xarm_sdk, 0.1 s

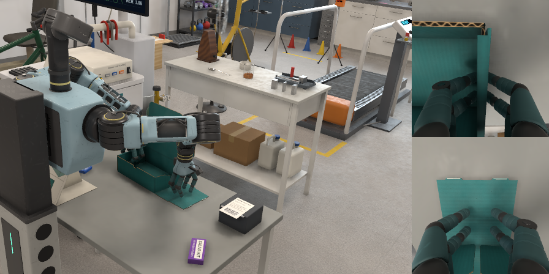R 450 -188 32, 0 0 -100, -100 4 0, 34, tips 18 -25 131, 19 25 131, -19 25 131, -19 -25 131. L 475 133 29, 0 0 -100, 5 100 0, 3, tips 19 11 127, 19 -9 126, -19 -9 126, -19 10 127. Base. Camera -728 -1196 968, 72 56 -41, 64 -77 7
right.set_servo_cartesian([450.1, -187.9, 32.3, 179.9, 0.2, -92.3])
right.set_gripper_position(261)
right.move_thumb(18.3, -25.1, 130.7)
right.move_index(18.6, 25.4, 130.6)
right.move_middle(-18.6, 25.4, 131.0)
right.move_ring(-18.6, -25.4, 131.3)
left.set_servo_cartesian([475.2, 133.0, 28.7, 179.8, 0.1, 177.3])
left.set_gripper_position(26)
left.move_thumb(18.7, 10.9, 126.8)
left.move_index(18.6, -8.7, 126.3)
left.move_middle(-18.6, -9.0, 126.2)
left.move_ring(-18.6, 10.5, 126.8)
base.move(0.0, 0.0, 0.0)

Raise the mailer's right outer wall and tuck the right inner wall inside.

right.set_servo_cartesian([449.9, -187.9, 33.3, 179.9, 0.2, -92.4])
right.set_gripper_position(260)
right.move_thumb(18.3, -25.6, 130.5)
right.move_index(18.6, 25.1, 130.6)
right.move_middle(-18.6, 25.7, 131.0)
right.move_ring(-18.6, -25.5, 131.2)
left.set_servo_cartesian([474.3, 133.9, 29.1, 179.7, 0.1, 177.3])
left.set_gripper_position(0)
left.move_thumb(18.7, -1.1, 120.9)
left.move_index(18.6, 11.5, 114.9)
left.move_middle(-18.6, 12.1, 113.9)
left.move_ring(-18.6, -12.2, 113.7)
